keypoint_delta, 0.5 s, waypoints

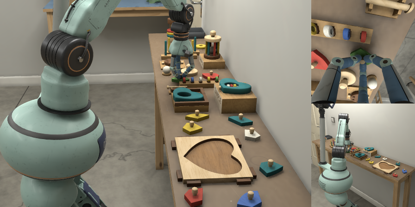R 94 581 1622, 0 100 1, -95 -1 31, 7, tips 0 -13 145, 8 5 144, -10 6 144. Base. Camera 613, 0 40 92, 100 1 0

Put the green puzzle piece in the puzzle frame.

R505430459494500495509500505t500518490i480488485m522487484 B500500500
